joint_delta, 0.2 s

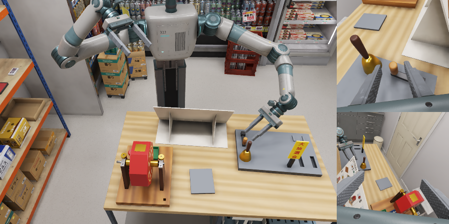R joints 91 53 -30 128 -86 89 23, 510 -197 611, 66 56 -51, 72 -66 20, 128. L joints 60 61 -71 79 -56 58 -75, 660 351 108, 21 -71 -67, -96 -28 0, 51. Torso joints 807. Base. Camera 1493 -164 1216, -69 6 -72, 12 99 -3

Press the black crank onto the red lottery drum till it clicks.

L483479496489493479494500 B500500500
